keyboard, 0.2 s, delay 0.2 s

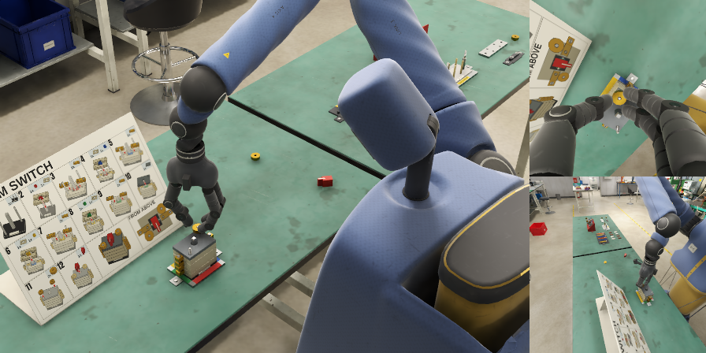R -155 1123 1276, 0 100 -1, 98 0 -20, 14, tips 0 -19 176, 15 17 178, -15 17 178. Base. Camera 1236, 0 62 79, 100 0 0

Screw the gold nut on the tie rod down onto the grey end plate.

> s1 q21 x1
